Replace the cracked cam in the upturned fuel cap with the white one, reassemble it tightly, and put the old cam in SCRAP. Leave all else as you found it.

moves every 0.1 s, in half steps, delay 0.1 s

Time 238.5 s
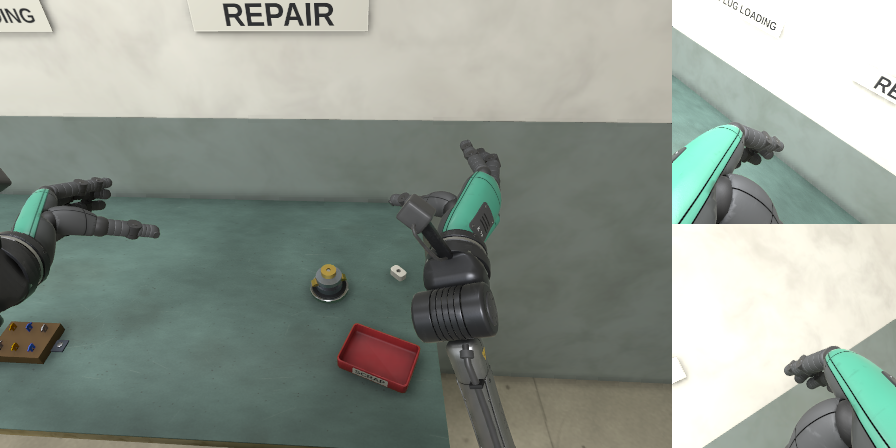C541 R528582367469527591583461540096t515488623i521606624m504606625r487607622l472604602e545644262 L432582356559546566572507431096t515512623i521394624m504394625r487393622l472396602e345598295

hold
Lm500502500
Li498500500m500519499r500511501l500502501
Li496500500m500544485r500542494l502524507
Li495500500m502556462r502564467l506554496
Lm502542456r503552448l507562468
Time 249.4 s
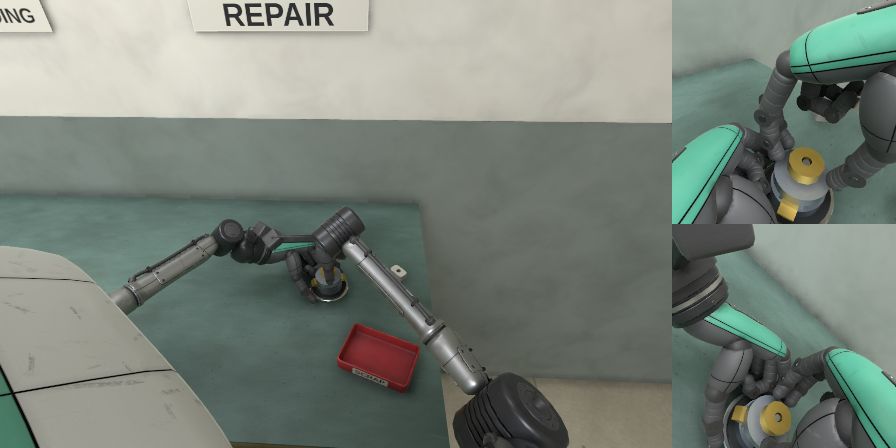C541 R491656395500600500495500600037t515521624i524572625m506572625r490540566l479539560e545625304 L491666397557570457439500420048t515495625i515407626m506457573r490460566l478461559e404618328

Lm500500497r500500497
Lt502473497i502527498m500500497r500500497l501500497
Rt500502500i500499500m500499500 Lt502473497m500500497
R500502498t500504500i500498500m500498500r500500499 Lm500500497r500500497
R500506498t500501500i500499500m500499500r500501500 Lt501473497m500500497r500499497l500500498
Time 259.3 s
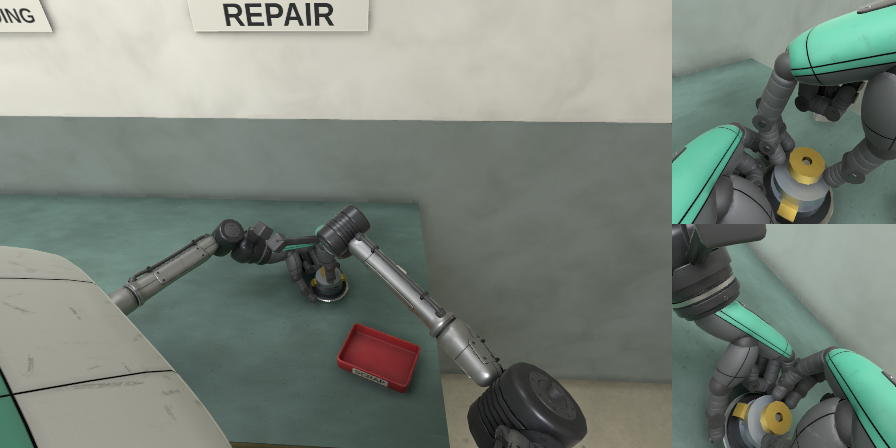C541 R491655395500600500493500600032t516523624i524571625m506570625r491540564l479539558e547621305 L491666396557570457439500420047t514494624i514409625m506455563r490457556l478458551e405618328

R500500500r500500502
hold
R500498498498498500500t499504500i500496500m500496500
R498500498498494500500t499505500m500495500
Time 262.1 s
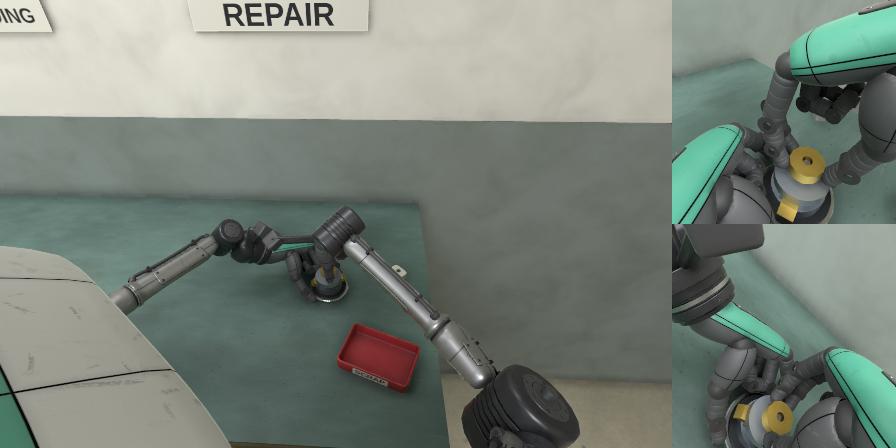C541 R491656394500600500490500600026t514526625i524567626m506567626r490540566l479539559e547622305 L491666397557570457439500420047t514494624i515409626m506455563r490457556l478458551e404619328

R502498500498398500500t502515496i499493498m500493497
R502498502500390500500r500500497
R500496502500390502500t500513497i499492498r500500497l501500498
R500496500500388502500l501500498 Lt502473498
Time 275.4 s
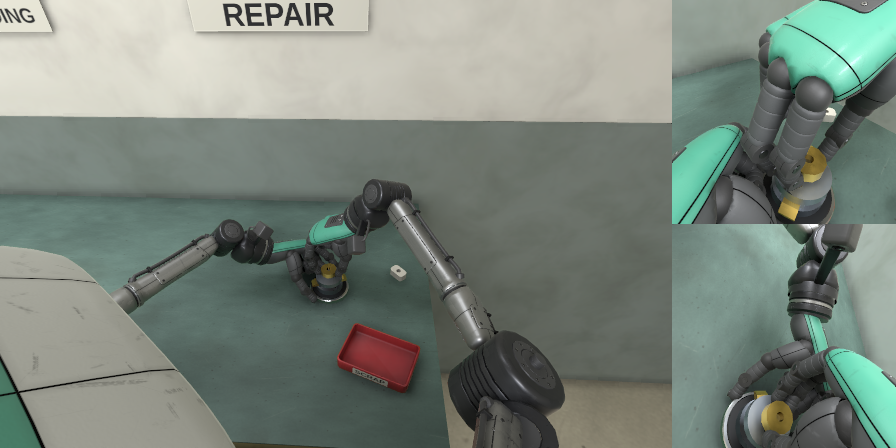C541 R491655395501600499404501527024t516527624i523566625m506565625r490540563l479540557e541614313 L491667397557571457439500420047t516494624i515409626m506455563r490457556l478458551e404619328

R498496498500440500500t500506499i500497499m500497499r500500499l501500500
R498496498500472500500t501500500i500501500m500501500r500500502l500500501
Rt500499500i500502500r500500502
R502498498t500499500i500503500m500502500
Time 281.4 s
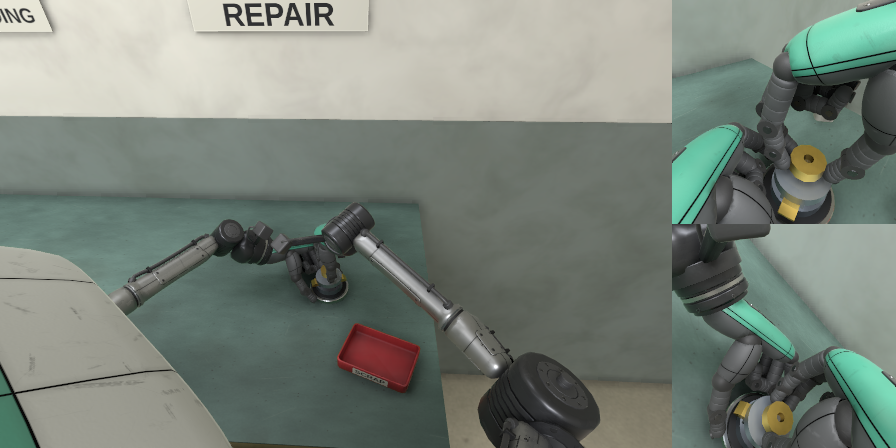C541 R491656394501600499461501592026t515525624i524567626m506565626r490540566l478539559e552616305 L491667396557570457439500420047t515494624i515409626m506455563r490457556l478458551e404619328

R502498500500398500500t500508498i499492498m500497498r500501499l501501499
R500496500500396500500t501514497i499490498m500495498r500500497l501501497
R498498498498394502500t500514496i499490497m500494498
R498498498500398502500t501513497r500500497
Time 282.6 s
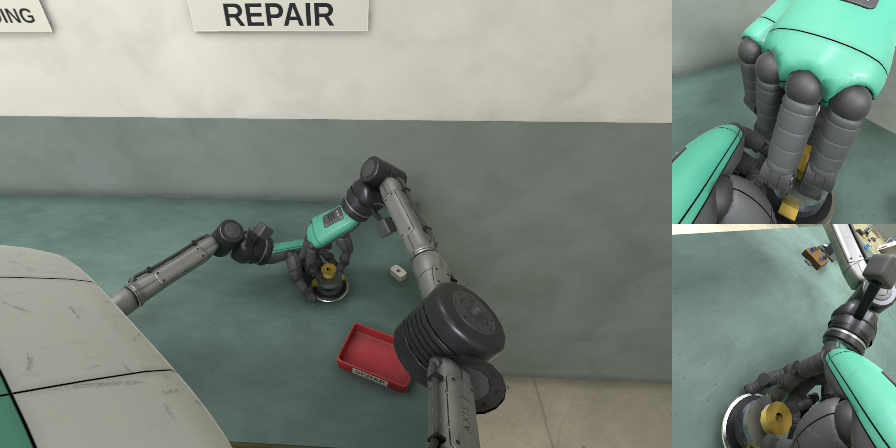C541 R491655394501600500401500486028t514524624i524567626m506567625r490540562l479540556e527604321 L491667396557570457439500420047t515494624i516409626m506455563r490457556l478458551e405618328

R504500500502580500500t501496500i500505500m500506500r500500502l500500502e599540451
R502498498502588502500t501498500
R500500498502592502500m500502500r500500502
R498500500502592502500i499500500r500500502l500500501
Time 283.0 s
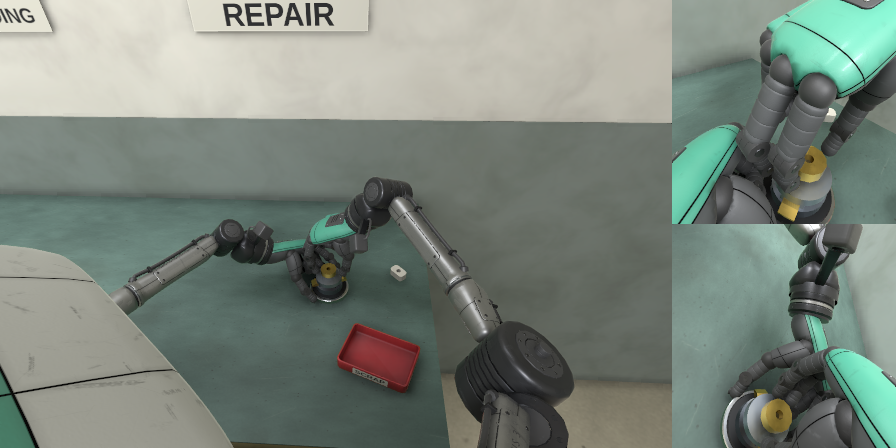C541 R492655394501600499413501549037t515521624i524573626m506573625r490540564l478540558e548612310 L491667397557571457439500420047t515494624i515409626m506455563r490457556l478458551e405618328

R498500498502592502500
R498498498500592502500r500501501
R498500498500592500500l501499501
R498500500500594500500
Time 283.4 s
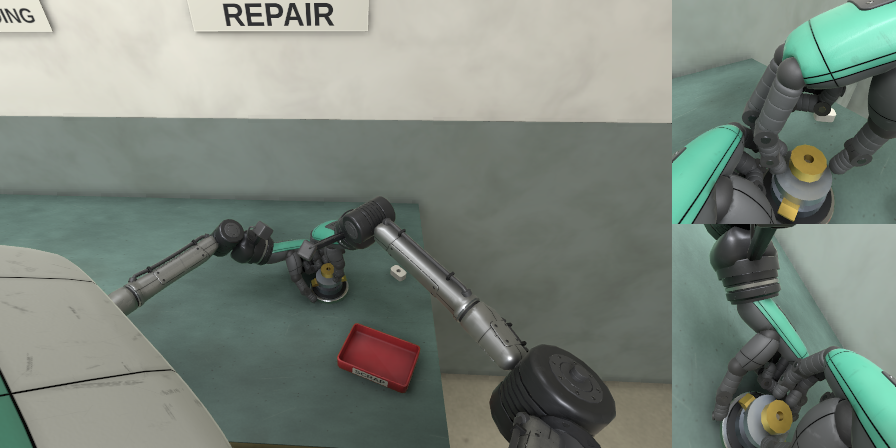C541 R491655394501600499453501588037t515521624i523573626m506573625r490540566l478540559e553613305 L491667397557570457439500420047t515494624i515409626m506455563r490457556l478458551e405618328

R498500500502574500500t500504500i500494499m500495500
hold
Rt500504500i500494500m500495500
R502500500498494500500t500503500i500496500m500495500
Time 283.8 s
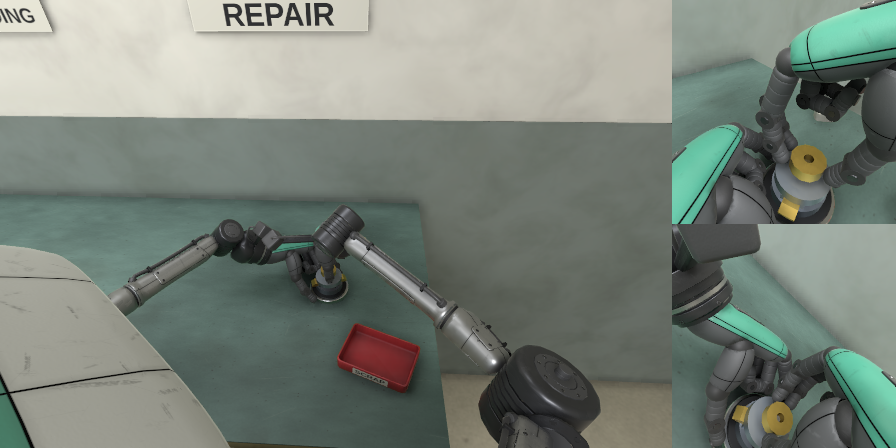C541 R491655394501600500492500600029t515524624i523567625m506568625r490540566l479539560e550615306 L491667397557570457439500420047t515494624i515409626m506455563r490457556l478458551e405618328

R502498500498470500500t500499500i500496500m500495500
R502498500498432500500i500501500m500498500e520484495
R502498500500406500500t500505499i500497499m500499499e520476499
R500498500500398500500t500511498i499494499m500496498r500500497l500500498
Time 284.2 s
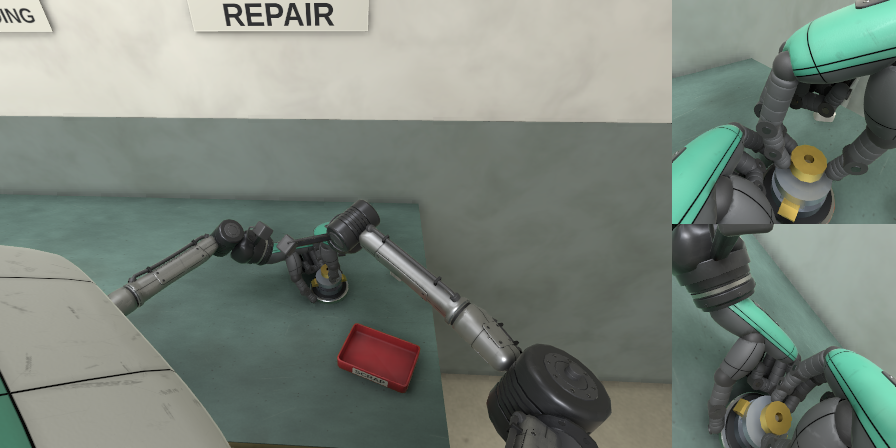C541 R491655394501600499461501592028t516524624i524567626m506565626r490540566l479539560e552613306 L491667396557570457439500420047t515494624i515409626m506455563r490457556l478458551e405618328

R500498500500396502500t501515497i499491498m500494498l501500497
R500498500500394502500t500512497m500494498r500500497
R500498500500396502500t500513497i499490498m500493498r500500497l501501497
R498498500500404500500i499490497r500500497
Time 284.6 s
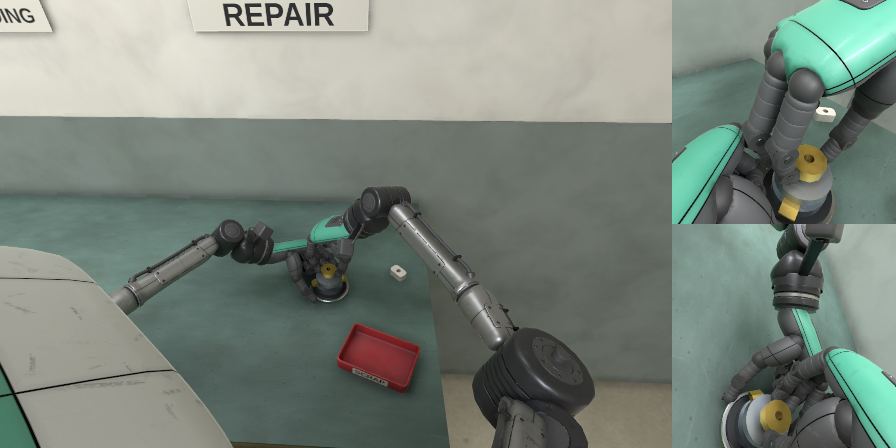C541 R492655394501600499406501533024t516527624i524567626m506564625r490540563l479539556e545610312 L491667396557570457439500420047t515494624i515409626m506455563r490457556l478458551e404619328

R498498500500414500500r500500497l500500498
R500498498500430500500t500508498i499494498m500496498r500500499
R500498498500460500500t500502500i499500500m500500499r500500501l500500501
R502498498500486498500t501500500i500502501m500501500
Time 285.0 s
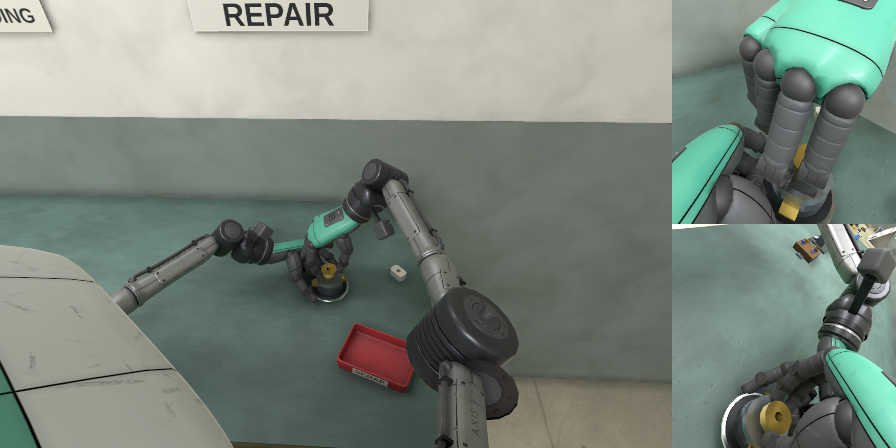C541 R491655395500600500401500485024t515526624i524566626m506564625r490540561l479539555e529604321 L491667397557570457439500420047t516494624i516409626m506455563r490457556l478458551e404619328

R502498498t501499500i500502500m500502500
Rt501499500i500502500m500502500r500500501
R502500498500500500500t500498500i500503500m500503500
Rt500496500i500506500m500506500r500500502l500500501
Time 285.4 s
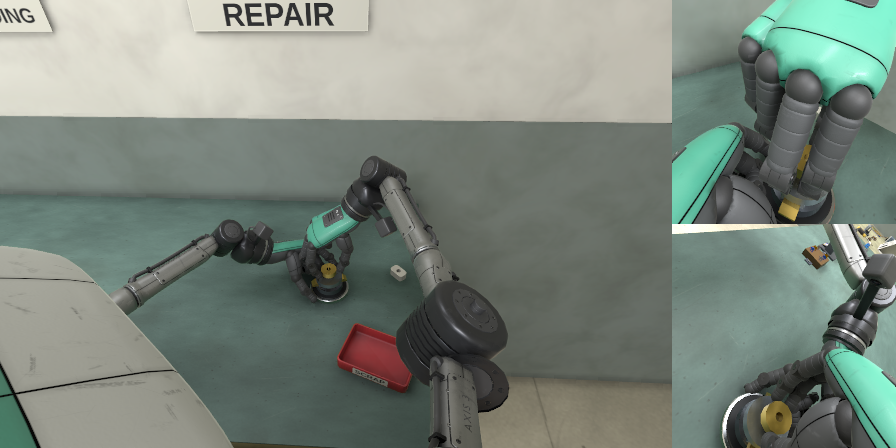C541 R491655395501600500401501484028t516525624i524569626m506567625r490540562l479540556e528603321 L491667397557570457439500420047t516494624i515409626m506455563r490457556l478458551e404619328

R500500500i500504500m500507500l500500502
Rt499498500m500504500r500500502
Rm500501500r500500502l500500502
Ri500499499
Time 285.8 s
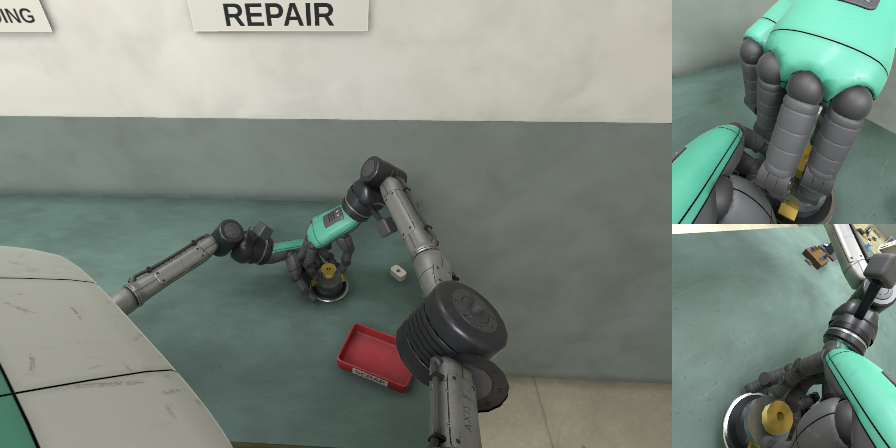C541 R492655395501600500401501484037t515521624i524573626m506573625r490540565l479540558e528603321 L491667397557570457439500420047t515494624i515409626m506455563r490457556l478458551e404619328

Rm500499500r500500502
R498498500500510500500l500500501
R498500502500538500500
R502500500500566500500e589532461
R504498498502582500500
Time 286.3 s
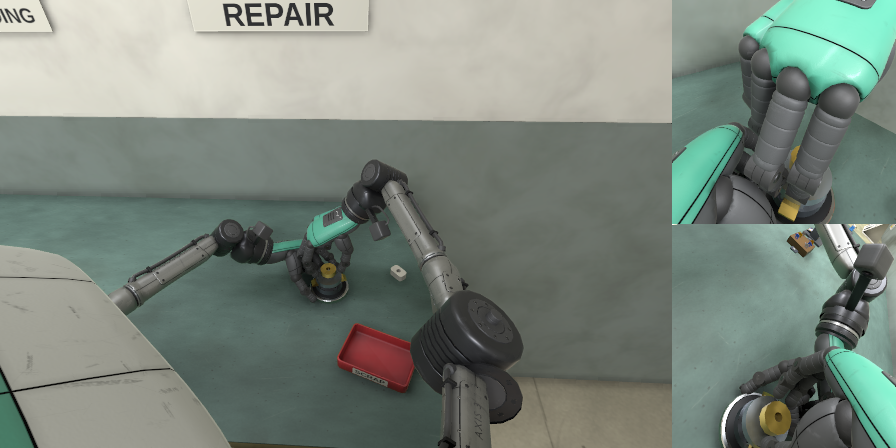C541 R491655395501600499400501502036t515521624i524572625m506572625r490540566l478540559e532606319 L491667397557570457439500420047t515494624i515409626m506455563r490457556l478458551e405619328

R500498498502588502500
R498498498502592502500
R498498500500592502500
R498498498500592502500
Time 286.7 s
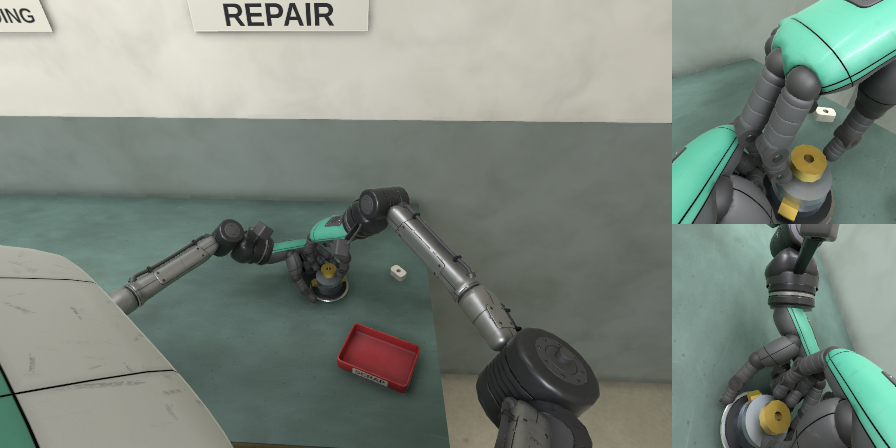C541 R491655395501600499426501567036t515521624i524572625m506572625r490540566l478540559e552610308 L491667397557570457439500420047t515494624i515409626m506455563r490457556l478458551e405618328

R498500498500592502500
R498500498502594500500
R498500500500590500500t500502500i500499500m500498500e486502512
R498498500500560500500t500505500i500496500m500495500
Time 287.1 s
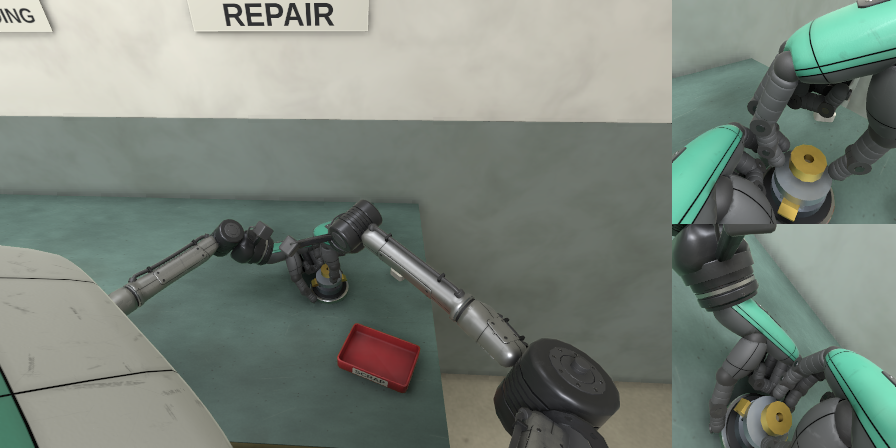C541 R491655394501600500475500597036t515521624i524572625m506572625r490540566l478540559e554611306 L491667396557570457439500420047t515494624i515409626m506455563r490457556l478458551e405618328

hold
R500498500500500500500t500505500i500496500m500495500
R500500500500488500500t500499500i500496500m500495500
R502500500500456500500t500499500m500495500
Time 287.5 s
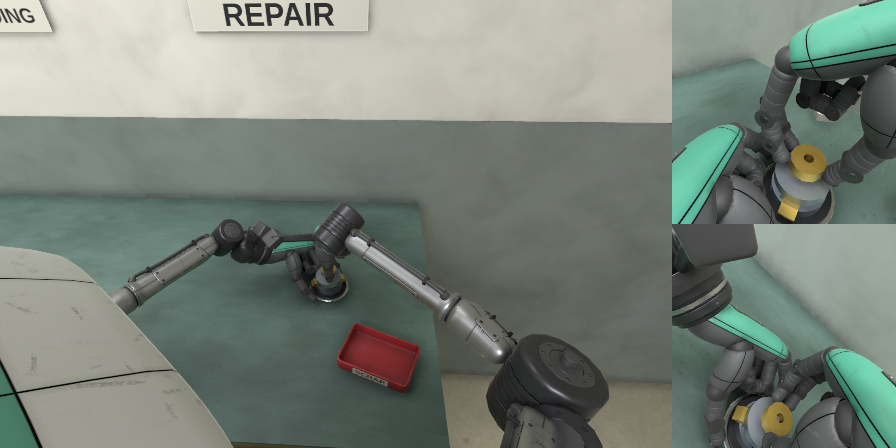C541 R491655394500600500491500600027t515525625i524568625m506567625r490540566l478540559e552611307 L491667397557571457439500420047t515494624i515409626m506455563r490457556l478458551e404619328

R500500500498420498500i500496501m501500500e518484493
R502498500500402500500t500501500i500501501m500499500
R500498500500400502500t500507499i500498500m500497499r500500499
R502498500500400500500t501513497i499496498m499494498r500500497l500500498
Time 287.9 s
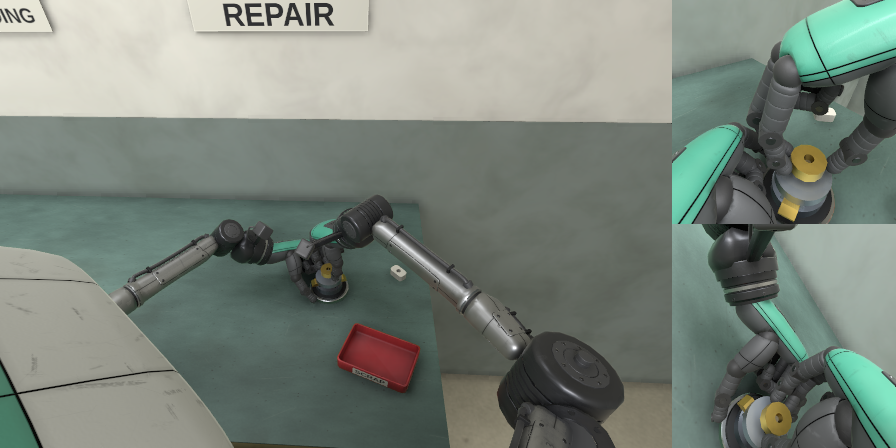C541 R491655394501600499433501574026t515525625i524567626m506565626r490540566l478540559e553609307 L491667396557570457439500420047t515494624i515409626m506455563r490457556l478458551e404619328

R500498500500400500500t501515496i499493497m500493497l501500497
R498498500500402500500r500500497
R498498500500408500500t500514497i499491498m500492498r500500497l501501498
R498498498500414500500m500492497l500500498
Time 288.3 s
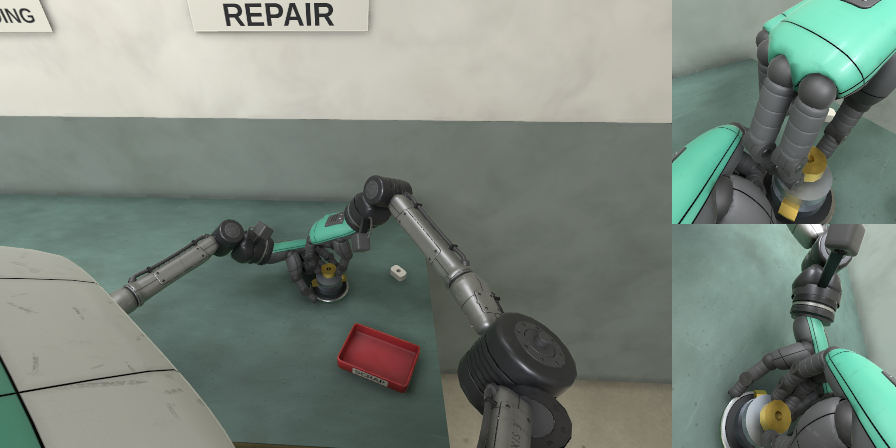C541 R491655395501600500402501522023t516527624i524566625m506564625r491540563l479540557e545608313 L491667397557570457439500420047t515494624i515409626m506455563r490457556l478458551e404619328

R498498498500436500500t500507499i499496500m500496499r500500499l500500499
R500498498500466500500t500501500i500501500m500501500r500500502l500499501
Rt500500499i500502500m500502500r500500502
R502500498t500499499i500503499m500502499l500500501
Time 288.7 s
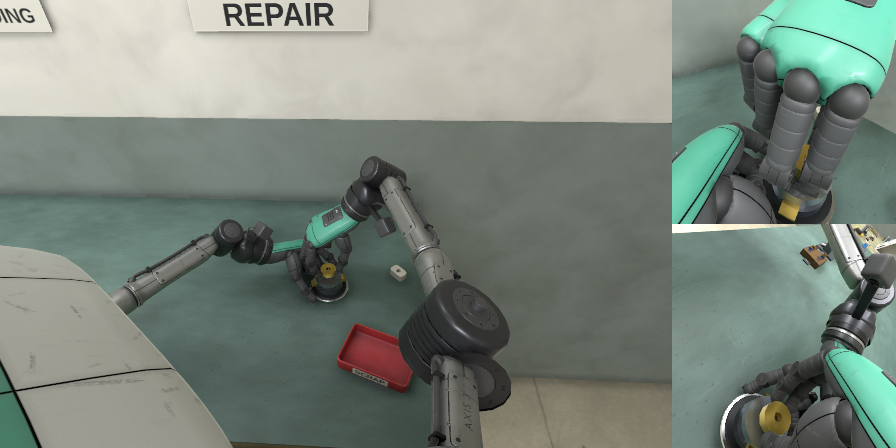C541 R491655395500600500401500484025t516525625i524567626m506564626r491540562l479539556e529603321 L491667397557570457439500420047t515494624i515409626m506455563r490457556l478458551e404619328

R502500500500518498500t500499499i500503499m500502499
R502500500500546498500t500498500i500503500m500503500e571520472
R502500500500570500500t501497500i500503500m500504500
R502500498500584502500t500498500m500505500r500500501l500500501
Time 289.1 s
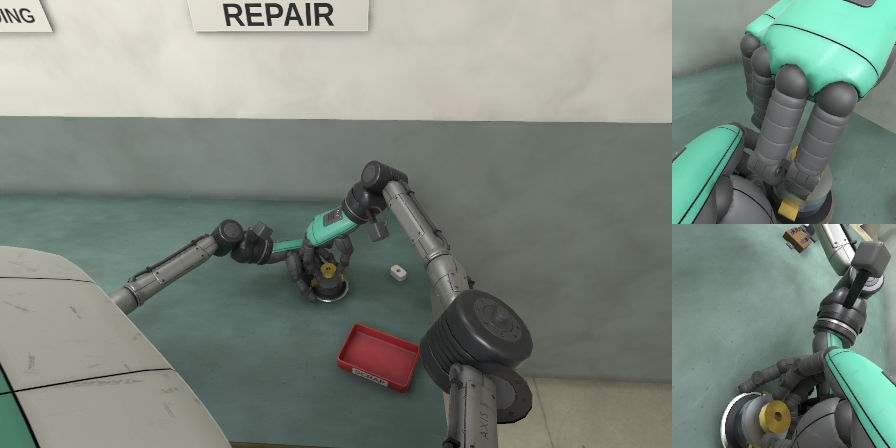C541 R491655395502600499401502512032t516523624i524571625m506568625r491540563l479540557e540606316 L491667397557570457439500420047t515494624i515409626m506455563r490457556l478458551e404619328

R502500498502590502500m500504500r500500502l500500502
R500498498502592502500
R498498498502592502500t499499500e549492469
R498498498502592502500r499500501l500500501
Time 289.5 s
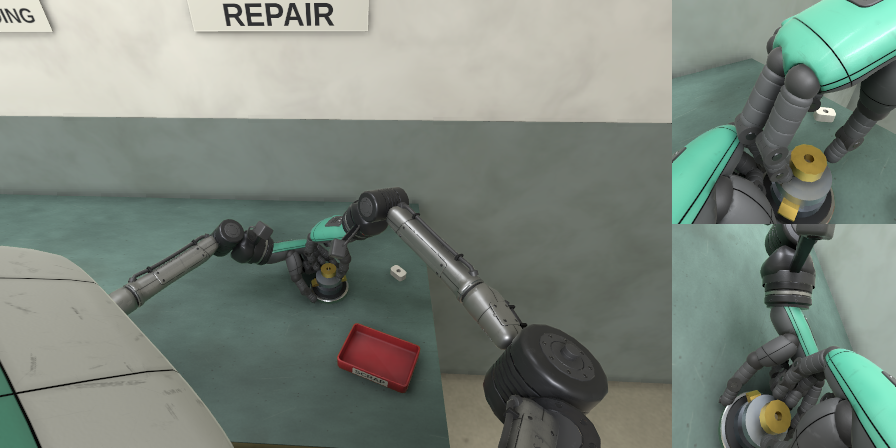C541 R491655394501600499423501564035t516522624i524572625m506572625r491540565l479540558e551609309 L491667397557570457439500420047t515494624i515409626m506455563r490457556l478458551e405619328

R498498500500592502500i500501500
R498500500500592502500
R498500500500584500500
R498498500500554500500 Lt503473497i501526498
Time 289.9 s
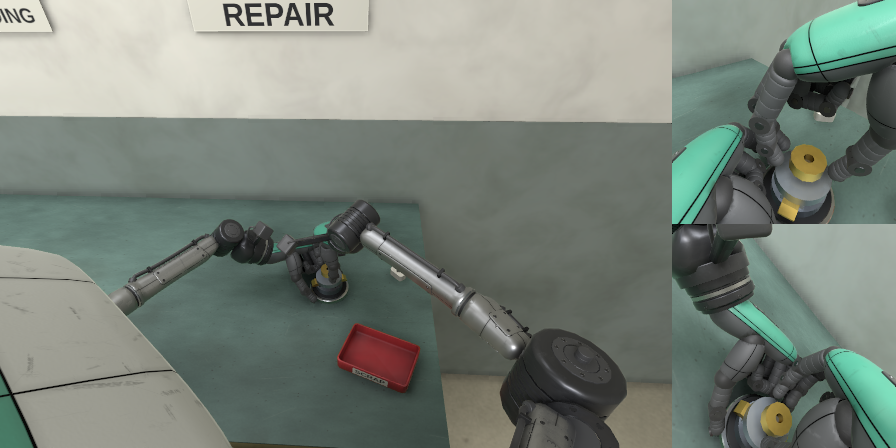C541 R491655394500600500484500599036t515521624i524572625m506572625r490540566l478540559e553608307 L491667396557570457439500420047t515494624i515409626m506455563r490457556l478458551e405618328

hold
hold
R502500500
Rt500502500i500498500m500497500
Rt500504500i500496500m500496500
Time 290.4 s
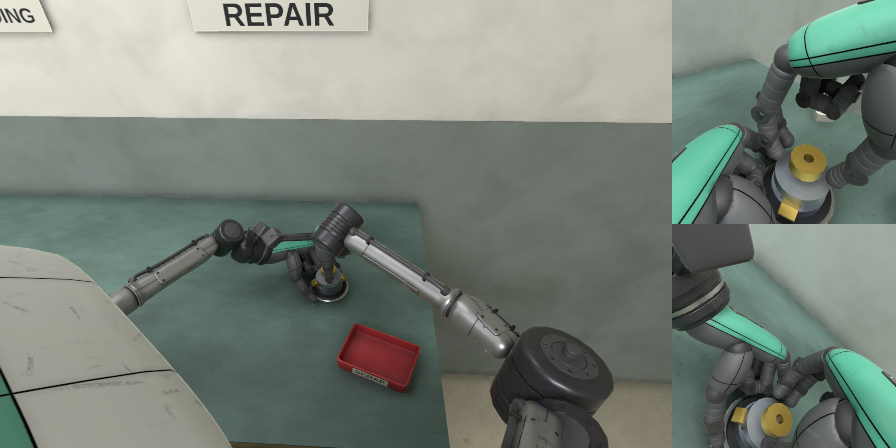C541 R491655394500600500493500600036t515521624i524573625m506572625r490540566l478540559e552608308 L491667397557570457439501420047t515494624i515409625m506455563r490457556l478458551e405618328

R500502498500498500500m500496500
R502502498500494500500t500504500i500496500m500496500
R502500498500484500500i500496500m500496500
R502498500500452498500t499500500m500496500
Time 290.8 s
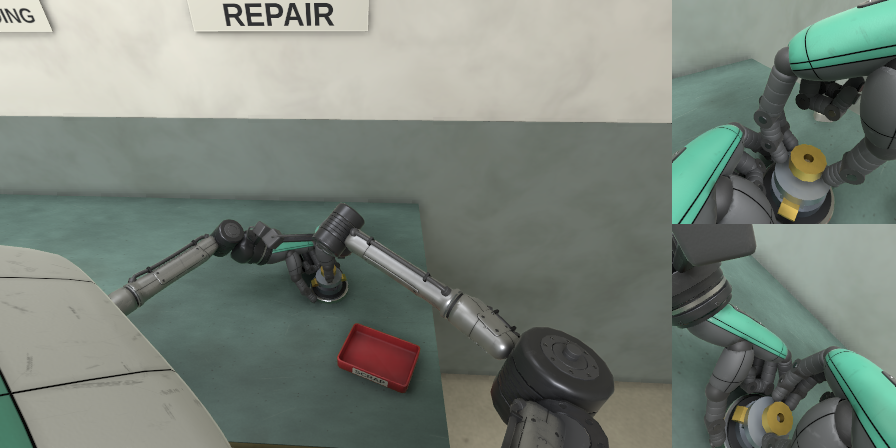C541 R491655394500600500490500600028t515525624i524568625m506567625r490540566l478540559e553608307 L491667397557570457439501420047t516494624i514409625m506455563r490457556l478458551e405618328

R500498500500422500500t499498500i500496500m500501500e518480495
R500498500500408500500t500503500i499499500m500499500
R502498500500406500500t500509498i499497499m500497498r500501498l501500498
R500498500500404500500t501515497i499494498m500493498r500500497
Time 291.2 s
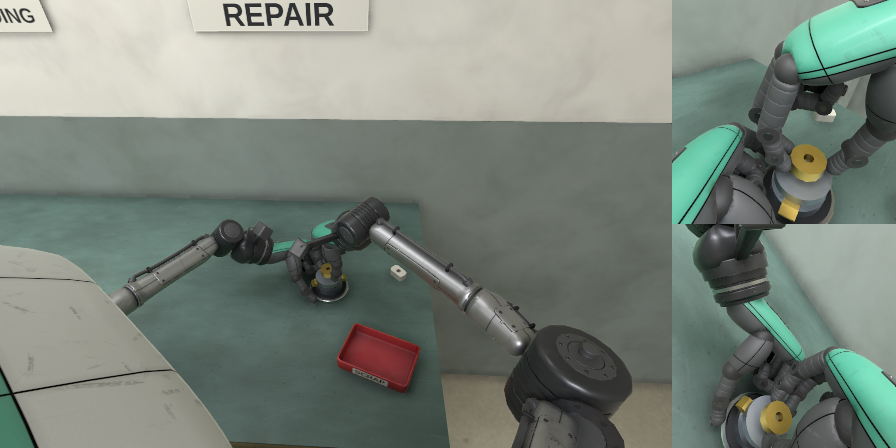C541 R492655394501600499447501585027t515524624i524567626m506566625r490540566l478540559e555606307 L491667396557570457439501420047t516494624i514409625m506455563r490457556l478458551e404619328

R500498500500402502500l501500497
R498498500500400502500i499492498m500494498r500500497 Lt501473497
R498498500500406500500i499491498r500500497l501500498
R498500498500414498500m500494498l500500498
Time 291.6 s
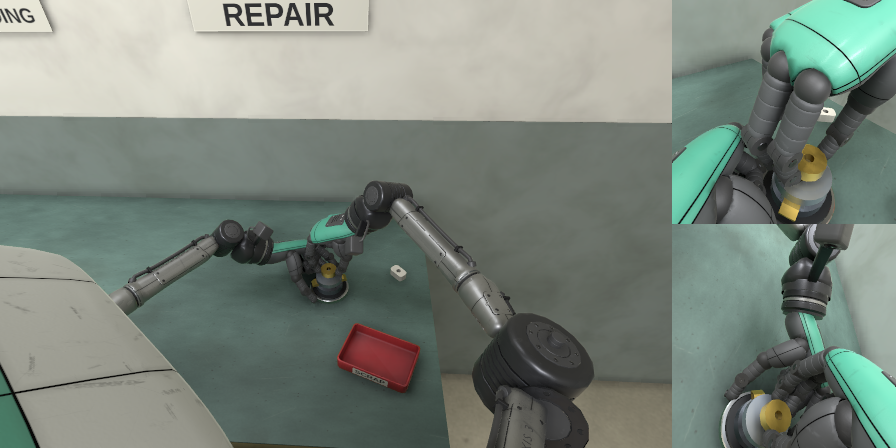C541 R492655395500600500405501531024t516528624i524567625m506565625r490540563l479540556e546607313 L491667396557570457439501420047t516494624i514409625m506455563r490457556l478458551e404619328

R498498496500434498500t500507498i500496499m500497499r500500499l500500499
R500498496500464500500t500501500i500500499m500499500r500500501l500500501
R502500498500488500500t501500500i500502500m500501500
Rt501500500i500503500m500502500
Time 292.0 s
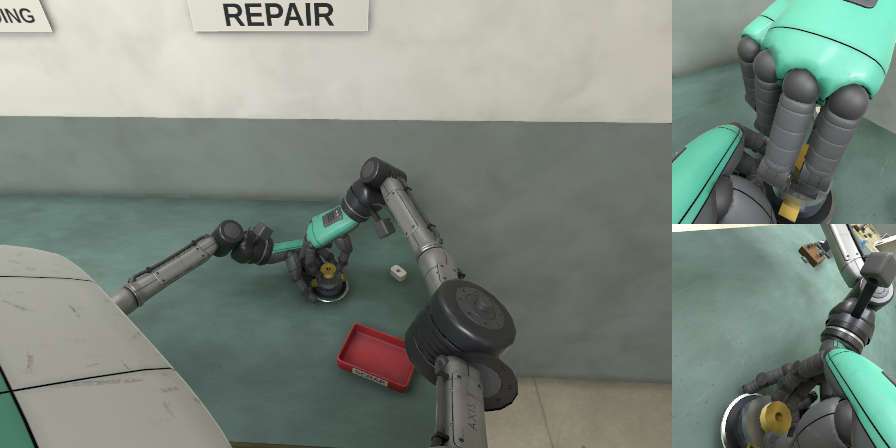C541 R491655395500600500401500485025t515526624i524567625m506565625r490540561l479540555e530602321 L491667397557570457439501420047t516495624i515410625m506455563r490457556l478458551e404619328

R504500500500514498500t501499500i500503501m500503500r500500501
R502500502500546498500t501498500i500503500m500503500e571518474
R502500500500572500500t501496500m500503500
R504500498500584500500t500497500m500504500l500500501
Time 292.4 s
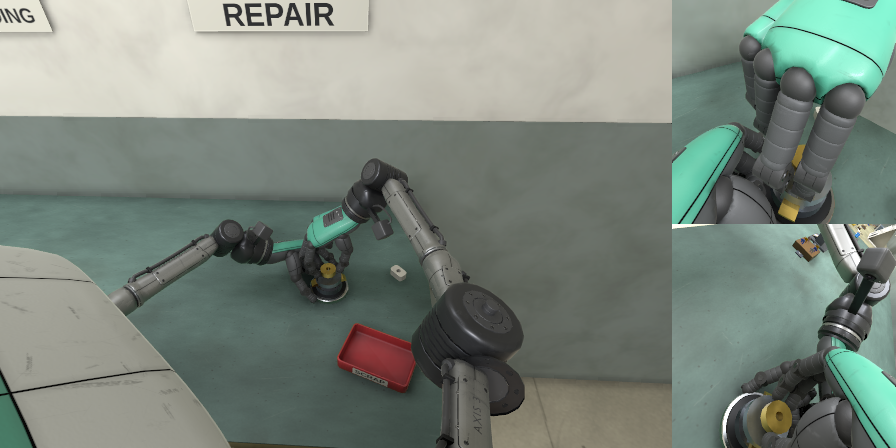C541 R491655395501600499400501505030t516524624i524571625m506568625r490540562l479540556e540605316 L491667397557570457439501420047t515495624i515409625m506455563r490457556l478458551e404619328

R502498500502590500500i500501500r500500502l500500502
R500498500502592502500e567496460
R498498498502592502500m500501500r500500502l500500502
R498498498502592502500
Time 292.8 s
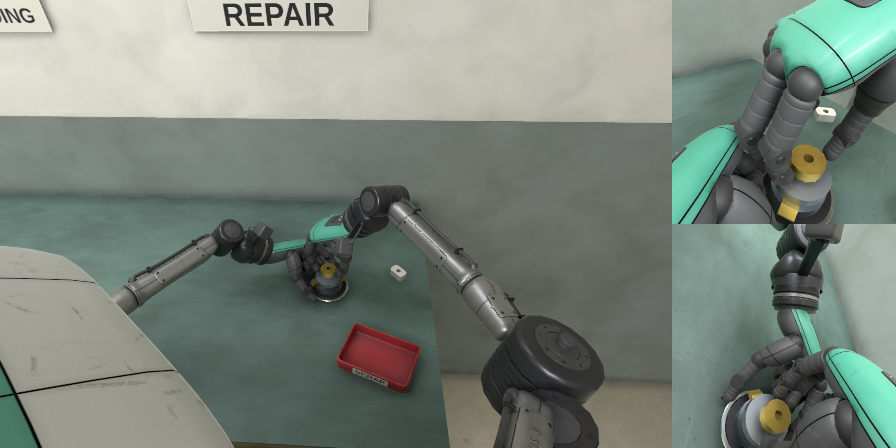C541 R492655394501600499423501564035t516522624i524572625m506572625r490540564l478540558e554605308 L491666397557570457439500420047t515495624i514409625m506455563r490457556l478458551e405619328

R498498498502592502500r500501501
R498500498500594502500r500501501 Lt500472497
R498500500500586500500t499503500i500497500m500497500l501499501
R498500500500552500500t499505500i500496500m500495500
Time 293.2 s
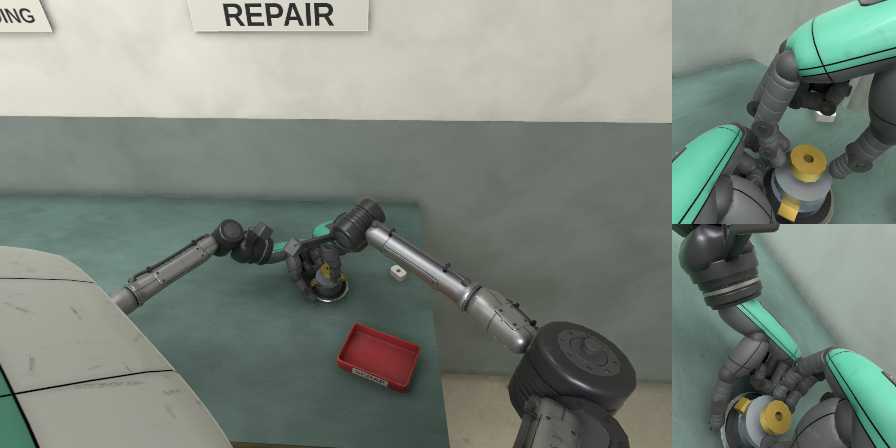C541 R491655394500600499478501598035t516522624i524572625m506572625r490540566l478540559e554605308 L491666397557570457439500420047t515495624i514409625m506455563r490457556l478458551e405619328

Ri500496500
R502500500500498500500t500504500i500496500m500495500
R502498500500484500500t500499500i500496500m500495500
R502498500500452498500i500501500m500495500
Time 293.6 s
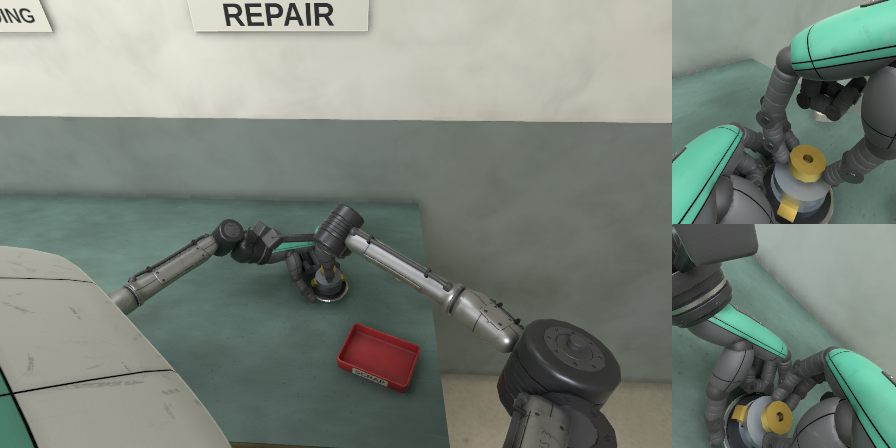C541 R491655394500600500492500600027t515525624i524568625m506567625r490540566l479539560e553605308 L491666397557570457439500420047t514494624i514409625m506455563r490457556l478458551e405618328

R500500500498422498500t500504499i500499499m500499499e516480494
R500498500500408500500t501510498i499496499m500498498r500500498l500501498
R500498500500408502500t501515496i499493498m500496497r500500497l501500497
R500498500500408500500i499492499m500494498
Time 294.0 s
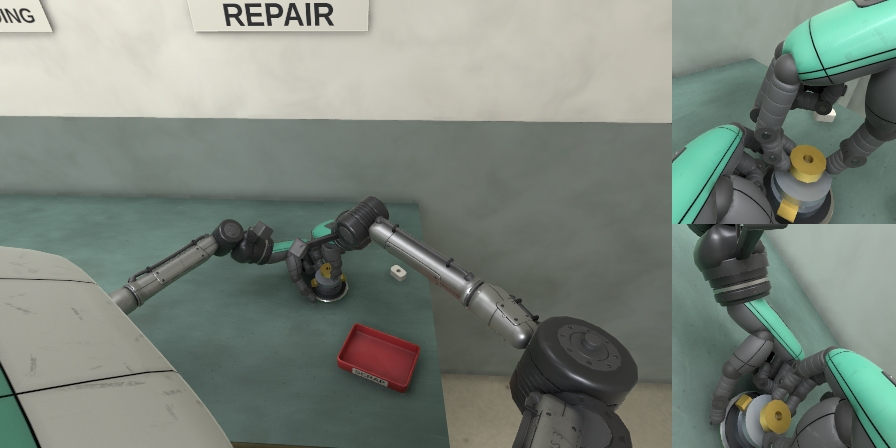C541 R491655394501600499447501585025t515526624i524568625m506565625r490540566l479539559e556603307 L491666396557570457439500420047t514495624i514409625m506455563r490457556l478458551e404619328

R500498500500406500500i499492498r500500497l501500497
R498498500500404500500t500512497r500500497
R498498498500408500500l500500498
R498498498500414500500r500500497l500500498
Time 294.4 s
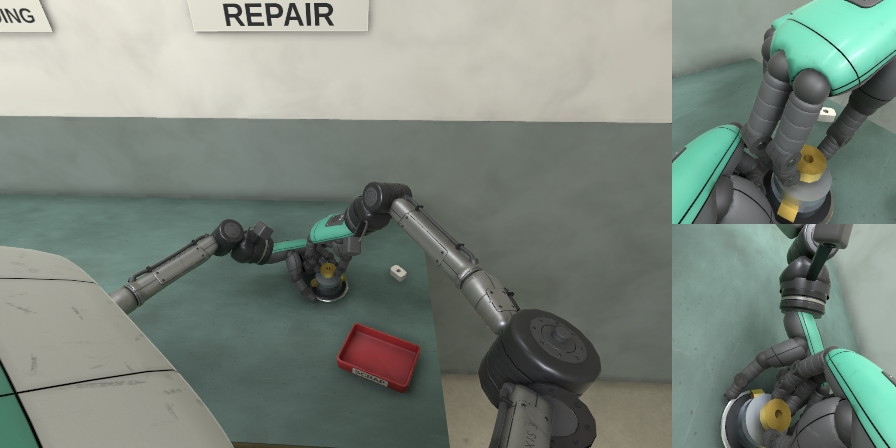C541 R492655395501600500406501534023t515528624i524568625m506565625r490540562l479539556e547605313 L491666396557570457439500420047t514495624i514409625m506455563r490457556l478458551e404619328

R500498498500428500500t501508498i499495499m500496499r500500499
R500498498500458500500t501502500i500499500m500499500r500500501l500500501
R500498498500484498500t501500500i500501500m500501500
Rt501499500i500502500m500502500
